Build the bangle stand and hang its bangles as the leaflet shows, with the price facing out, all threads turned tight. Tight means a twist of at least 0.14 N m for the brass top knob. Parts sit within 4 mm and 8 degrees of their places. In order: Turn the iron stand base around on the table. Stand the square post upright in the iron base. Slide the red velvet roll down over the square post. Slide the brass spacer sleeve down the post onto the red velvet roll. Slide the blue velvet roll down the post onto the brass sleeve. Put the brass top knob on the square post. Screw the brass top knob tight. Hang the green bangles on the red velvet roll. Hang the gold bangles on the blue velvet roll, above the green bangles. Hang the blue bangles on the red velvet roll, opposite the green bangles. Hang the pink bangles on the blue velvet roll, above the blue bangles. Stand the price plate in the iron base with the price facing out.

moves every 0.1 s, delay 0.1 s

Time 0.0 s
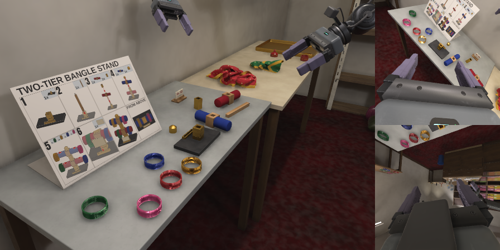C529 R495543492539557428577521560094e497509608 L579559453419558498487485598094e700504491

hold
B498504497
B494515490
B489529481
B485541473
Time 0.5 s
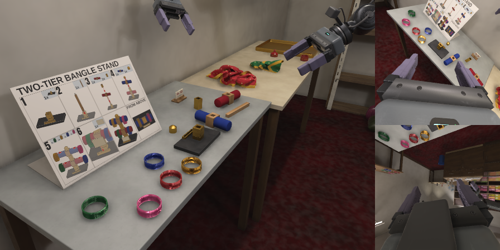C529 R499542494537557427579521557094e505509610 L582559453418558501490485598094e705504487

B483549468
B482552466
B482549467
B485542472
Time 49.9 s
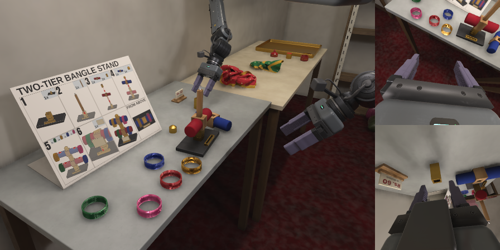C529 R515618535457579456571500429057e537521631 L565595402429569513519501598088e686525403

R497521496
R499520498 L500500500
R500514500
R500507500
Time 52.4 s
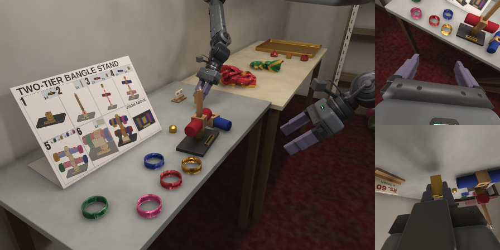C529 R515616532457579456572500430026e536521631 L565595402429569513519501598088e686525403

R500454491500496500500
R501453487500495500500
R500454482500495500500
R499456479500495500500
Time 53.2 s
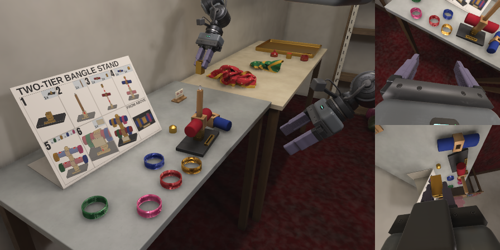C529 R515577514464579450581500442026e524511625 L565595402429569513519501598088e686525403

R499473459500495500500
R499478456500495500500
R499483454500495500500
R499487452500495500500
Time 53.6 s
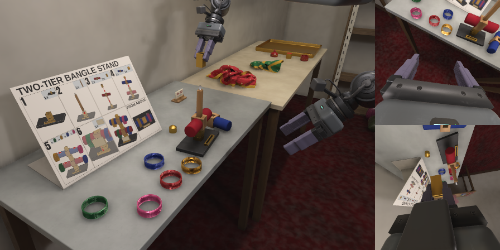C529 R514567495468579448585500448026e513515603 L565595402429569513519501598088e686525403

R499493451500495500500
R499498451500495500500
R499504454500495500500
R498509458500495500500
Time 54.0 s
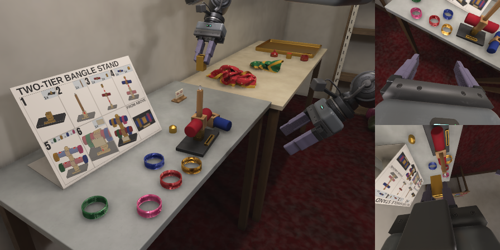C529 R514566473472579446589500455026e509518581 L565595402429569513519501598088e686525403

R498512466
R498511476499498501500
R499508487
R499505495
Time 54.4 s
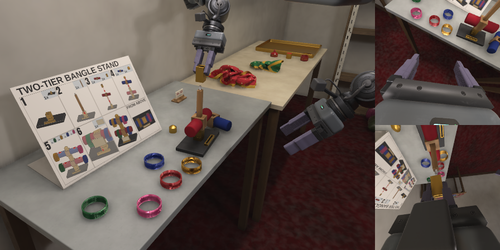C529 R513570461474579444591501458026e510521573 L565595402429569513519501598088e686525403

hold
hold
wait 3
R500501500
R500503500500499499500
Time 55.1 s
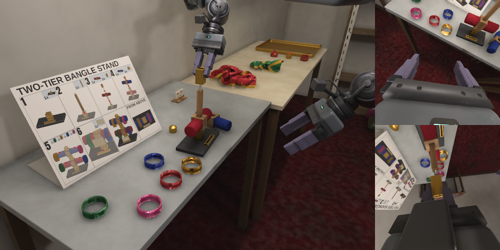C529 R513571461474579444591501458026e510521573 L565595402429569513519501598088e686525403

R499505500
R499505501
R500505500
R500505500
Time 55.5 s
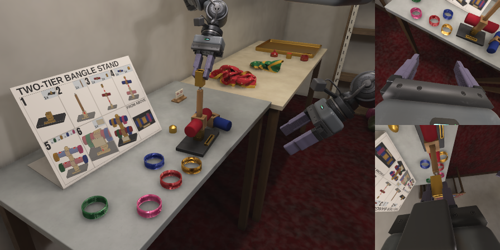C529 R512573461475579444591500459026e510522574 L565595402429569513519501598088e686525403

R500505500
R501506500
R501506500
R500505500
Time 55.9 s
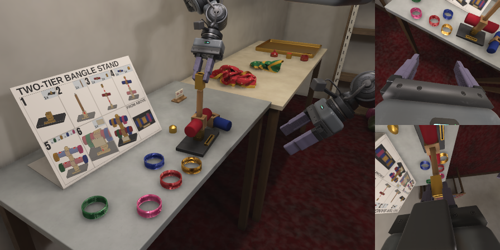C529 R513576461475579444591500459026e511523574 L565595402429569513519501598088e686525403

R499505500
R500505500
R500503500
hold
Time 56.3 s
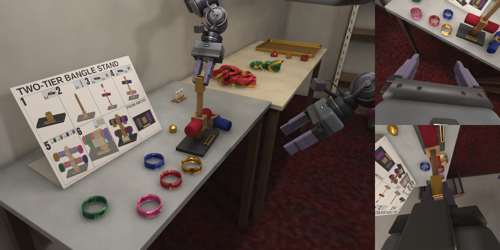C529 R513578461475579444591500459026e511524574 L565595402429569513519501598088e686525403

hold
R500500500
hold
R500502500
R500505500
R500514500
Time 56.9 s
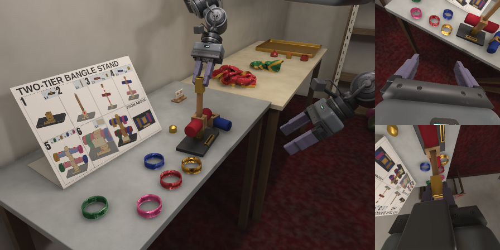C529 R512579461475579444591500459026e512524575 L565595402429569513519501598088e686525403

R500525500
R501533501
R500535500
R500531500
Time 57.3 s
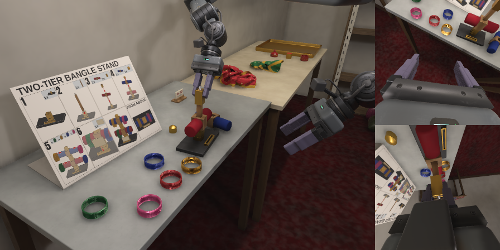C529 R512593461475579444591500459026e514529576 L565595402429569513519501598088e686525403

R500524500
R500515500
R500507500
hold
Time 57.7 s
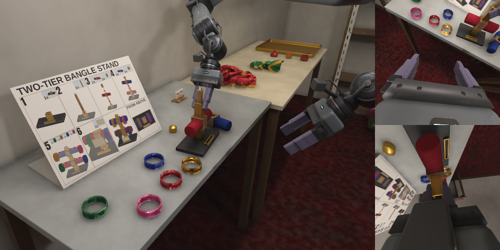C529 R512600461475579444591500459026e516532576 L565595402429569513519501598088e686525403

hold
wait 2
R500501501500500500518
hold
hold
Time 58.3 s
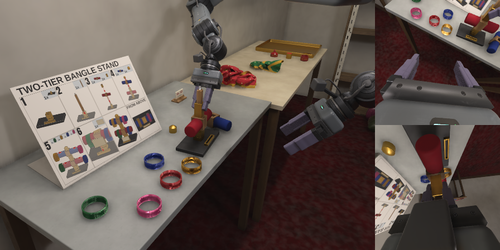C529 R512600461475579444591500459026e516532576 L565595402429569513519501598088e686525403

hold
hold
hold
hold
hold
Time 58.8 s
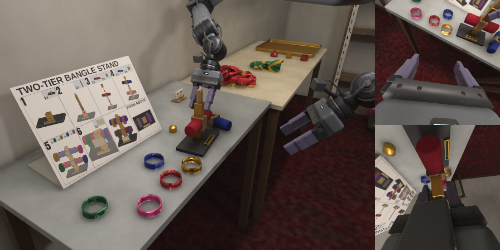C529 R512600461475579444591500459044e516532576 L565595402429569513519501598088e686525403

R501499500
R501496502
R503491507
R505485512
R507481518500499500500
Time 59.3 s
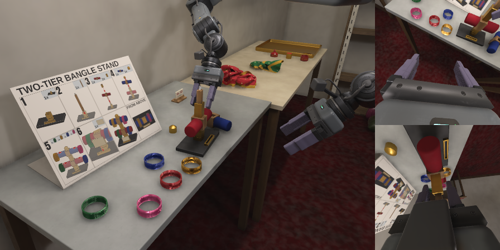C529 R514596464475579444591500459044e515530579 L565595402429569513519501598088e686525403

R509480523501497500500
R509485527502494500500
R509493527503489500500
R509502524505484500500
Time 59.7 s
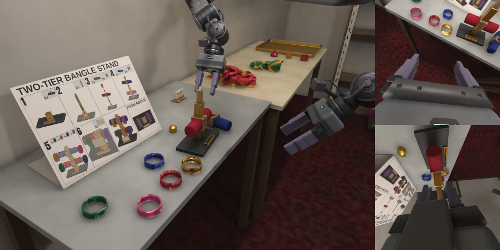C529 R518590475480580443595501468044e514525590 L565595402429569513519501598088e686525403

R508509522505480499500
R507512519505477499500
R506513518504476499506
R505514516503476499500
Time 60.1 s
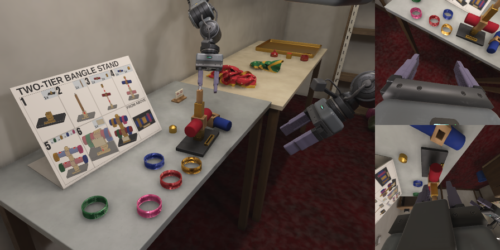C529 R521595484500584446600501502044e513521595 L565595402429569513519501598088e686525403

R506516516502476499512
R505517515501476499500
R505517514500476499517
R505518513499476498500
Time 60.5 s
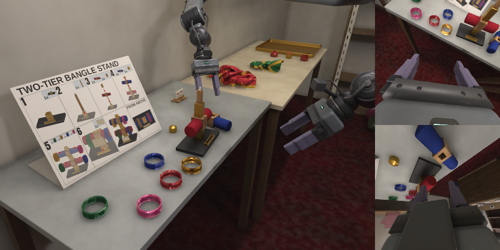C529 R524602491520585451592500539061e512519596 L565595402429569513519501598088e686525403

R505519511498477498506
R504520509498478498500
R503520508497479498505
R502518506497484498500
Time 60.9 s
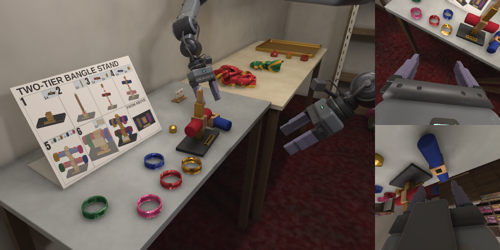C529 R525611495539582459574499568072e511520590 L565595402429569513519501598088e686525403

R502516505498489499500
R502510502499494500500
R501505500500498500500
R500502500
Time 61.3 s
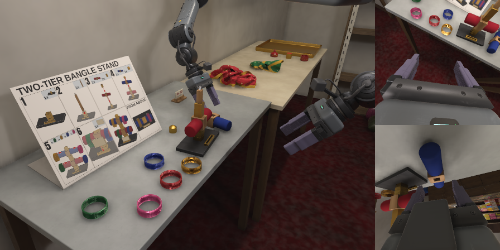C529 R526616497544581462566500575072e511522586 L565595402429569513519501598088e686525403

hold
hold
R500503500
R501506499
R504513497
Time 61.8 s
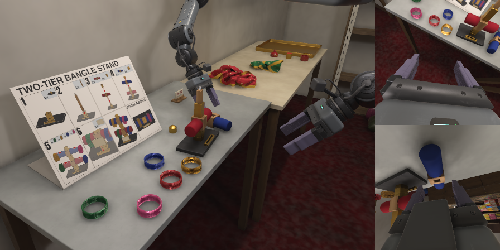C529 R526617497544581462566500575072e512522586 L565595402429569513519501598088e686525403

R504519496
R503521497
R501520499
R500514500
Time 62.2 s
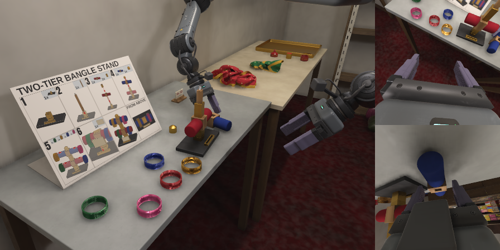C529 R528626495544581462566500575072e513527582 L565595402429569513519501598088e686525403

R500507500
R500503500
hold
hold
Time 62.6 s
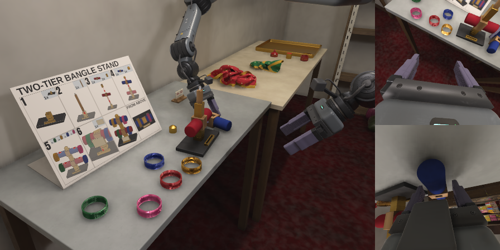C529 R528628495544581462566500575072e514528581 L565595402429569513519501598088e686525403

R500500500500500500460
R500500500500500500460
R500500500500500500460
hold
R500500500500500500460
R500500500500500500460
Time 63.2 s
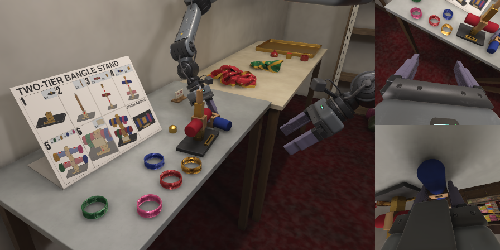C529 R528628495544581462566500575044e514528581 L565595402429569513519501598088e686525403

R500500500500500500490
R500500500500500500490
R500500500500500500490
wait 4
R500497500
R500493500
R499484499501503500500
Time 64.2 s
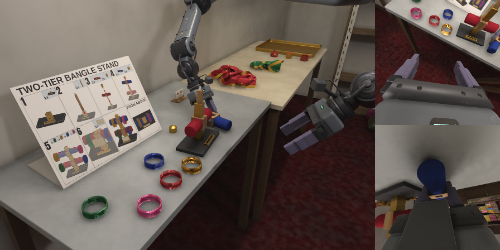C529 R528627495544581462566500575044e514527581 L565595402429569513519501598088e686525403

R499473499501507500500
R499462498502512501500
R499454497504518502500
R499450495504522502500e496480525
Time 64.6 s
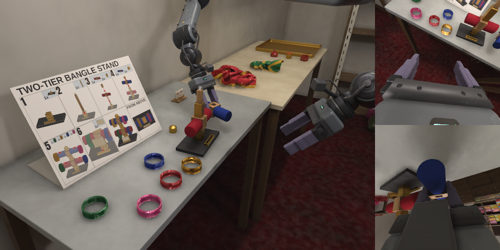C529 R527611495535584457579499561044e512521591 L565595402429569513519501598088e686525403

R499449494503524502500e497482520
R498449491502525502500e498486514
R498450488502526501500e496487505
R496452483500526501500e494489495
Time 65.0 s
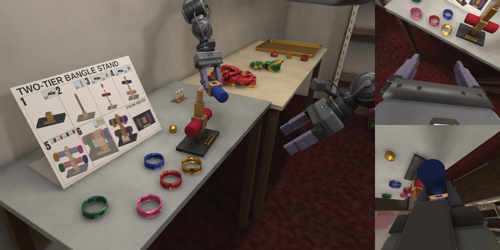C529 R527588491514586451596500527044e511514597 L565595402429569513520501598088e686525403

R494455479499526501500e491488485
R490462472498525500500e490492474
R486470465497525500500e491496464
R482483461496525501500
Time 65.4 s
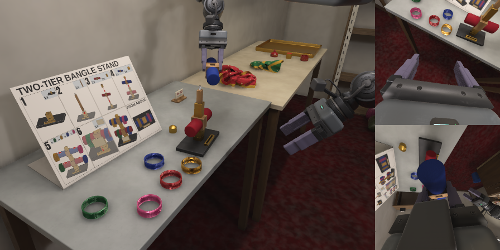C529 R522571479493585447599501488044e507511587 L565595402429569513519501598088e686525403

R480495460495523501500
R482504467496517500500
R486508476497512500500
R491508486498507500500
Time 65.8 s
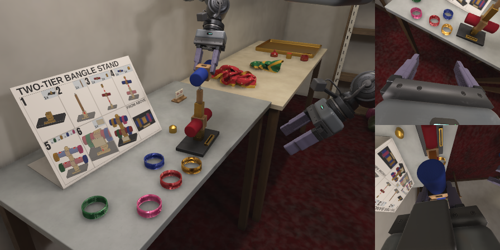C529 R514571464478582447592500461044e507514573 L565595402429569513519501598088e686525403

R496505494499503500500
hold
R500501500
hold
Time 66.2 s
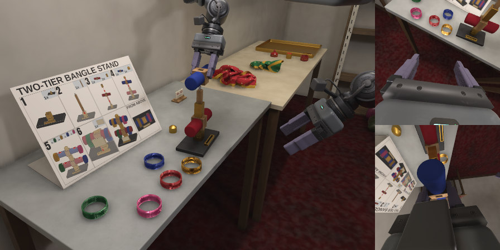C529 R513572462476581447591500459044e507515571 L565595402429569513519501598088e686525403

hold
hold
R500501500
R499503500
R499504501
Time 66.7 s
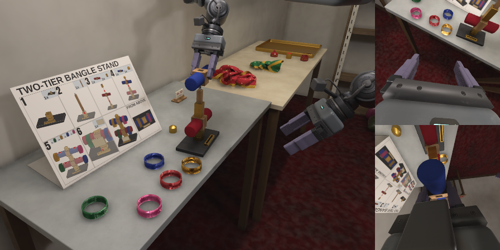C529 R513573462476581447591500459044e507515571 L565595402429569513519501598088e686525403

R499505501
R500505500
R500505500
R500505500
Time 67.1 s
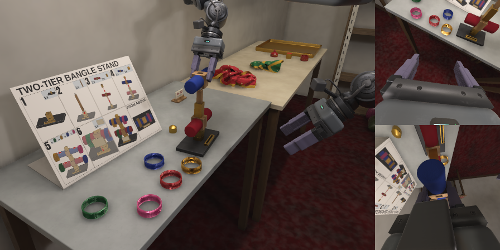C529 R513576462476581447591500459044e508516572 L565595402429569513519501598088e686525403

R500505500
R500505500
R500505500
R500505500
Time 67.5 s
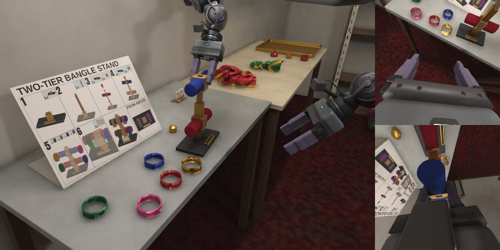C529 R513578462476581447591500459044e508517572 L565595402429569513519501598088e686525403

R500505500
R500503500
R500501500
hold
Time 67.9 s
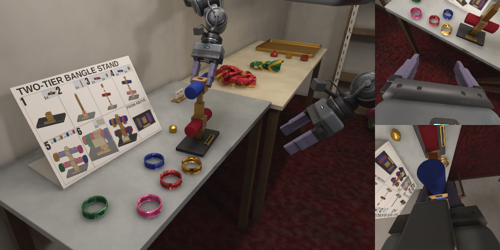C529 R513580462476581447591500459044e508518573 L565595402429569513519501598088e686525403

hold
R500502500
R500506500
R500513500
R501519500
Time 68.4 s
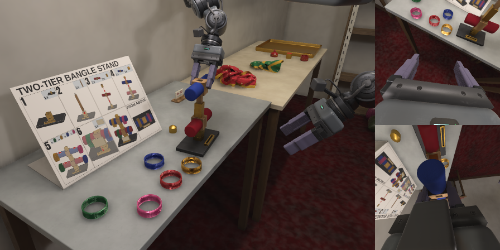C529 R513584462476581447591500459044e509519573 L565595402429569513519501598088e686525403

R501519500
R500513500
R500507501
hold
